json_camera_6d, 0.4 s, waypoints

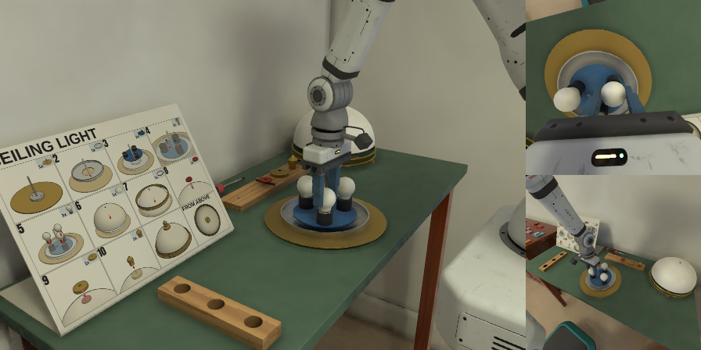R 133 46 1019, 1 93 37, -67 28 -69, 42. Base. Camera 497, -1 -93 -37
{"arm": {"position": [0.133, 0.046, 1.019], "rotation": [0.743, 0.243, -0.623, -0.669, 0.281, -0.688], "gripper": 0.042}, "base": [0.000, 0.000, 0.000]}

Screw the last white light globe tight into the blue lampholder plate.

{"arm": {"position": [0.132, 0.047, 1.019], "rotation": [-0.077, 0.373, -0.925, -0.997, -0.025, 0.073], "gripper": 0.039}, "base": [0.000, 0.000, 0.000]}
